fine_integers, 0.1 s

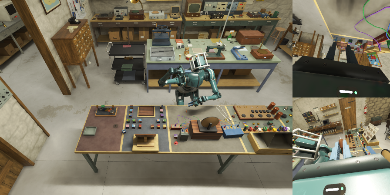R 307 -262 1493, 17 98 -10, 98 -17 0, 11. L 339 -185 968, -31 -69 -65, 91 -41 0, 31. Base. Camera 1552 -1057 2500, -69 16 -71, 25 97 -2
30697,-26193,149337,-14172,-11851,-12800,1146,33914,-18491,96758,20964,13640,-9662,3110,0,0,0

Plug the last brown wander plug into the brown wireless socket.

30693,-26193,149341,-14173,-11849,-12798,37,33914,-18490,96759,20963,13639,-9662,3110,7,-4,-1
